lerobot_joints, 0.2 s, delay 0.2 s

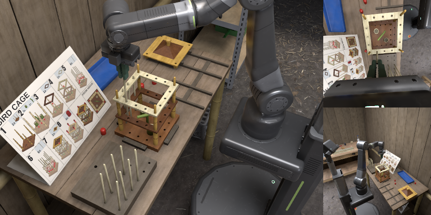R joints -35 26 73 -1 82 -55, 500 226 291, 0 -2 -100, -100 0 0, 6. Torso joints 466. Base. Camera 10 929 1081, 30 -60 -75, -89 -45 0
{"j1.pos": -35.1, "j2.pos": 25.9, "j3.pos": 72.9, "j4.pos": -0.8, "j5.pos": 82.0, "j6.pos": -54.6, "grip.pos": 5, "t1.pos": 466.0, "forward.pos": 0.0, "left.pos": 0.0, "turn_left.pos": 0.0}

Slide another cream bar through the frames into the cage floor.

{"j1.pos": -35.1, "j2.pos": 27.8, "j3.pos": 77.4, "j4.pos": -0.8, "j5.pos": 75.5, "j6.pos": -54.5, "grip.pos": 0, "t1.pos": 466.0, "forward.pos": 0.0, "left.pos": -0.1, "turn_left.pos": 0.0}
